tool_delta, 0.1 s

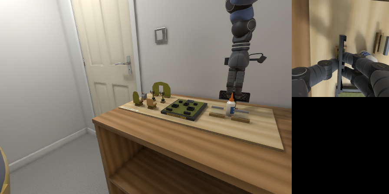R 376 189 564, -3 100 -3, -60 -4 -80, 1, tips 0 -13 177, 15 10 178, -15 11 178. Base. Camera 277, -2 30 95, 100 7 0

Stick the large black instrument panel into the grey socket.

R476504481500500500499t500508497i500493497m500495498 B500500500
